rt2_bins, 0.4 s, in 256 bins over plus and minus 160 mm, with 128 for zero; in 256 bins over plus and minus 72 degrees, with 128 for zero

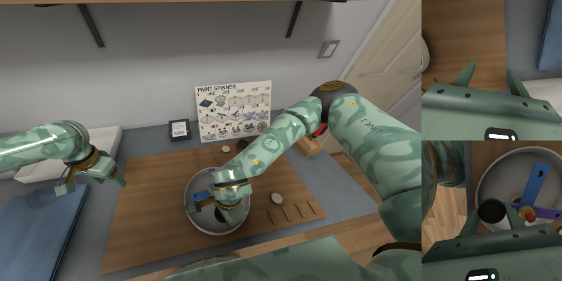R 252 -82 121, 0 1 -100, 94 35 0, 55. L 407 264 168, 0 0 -100, 35 94 0, 70. Base. Head -12 47. Camera 128 -16 603, 67 -14 -73, -20 -98 0

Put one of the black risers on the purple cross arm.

0 128 128 127 128 128 128 154 128 128 128 128 128 128 93 128 128 128 128 128
